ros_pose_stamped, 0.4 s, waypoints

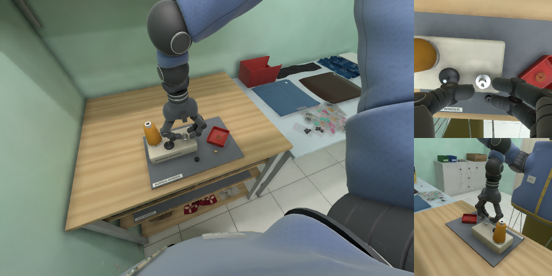R 516 -26 93, 1 0 -100, 14 -99 0, 25, tips 0 -24 158, 15 23 160, -15 23 160. Camera 130 -21 546, 61 -14 -78, -23 -97 0
pose: {position: {x: 0.5160, y: -0.0260, z: 0.0930}, orientation: {x: 0.998, y: 0.069, z: 0.003, w: 0.001}}
gripper: {position: 0.0246}
thumb: {thumb_x: 0.0000, thumb_y: -0.0243, thumb_z: 0.1585}
index: {index_x: 0.0152, index_y: 0.0226, index_z: 0.1602}
middle: {middle_x: -0.0152, middle_y: 0.0230, middle_z: 0.1599}

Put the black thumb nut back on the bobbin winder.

pose: {position: {x: 0.5040, y: -0.0311, z: 0.1130}, orientation: {x: 0.998, y: 0.069, z: 0.003, w: 0.001}}
gripper: {position: 0.0247}
thumb: {thumb_x: 0.0000, thumb_y: -0.0246, thumb_z: 0.1586}
index: {index_x: 0.0152, index_y: 0.0227, index_z: 0.1602}
middle: {middle_x: -0.0152, middle_y: 0.0233, middle_z: 0.1599}
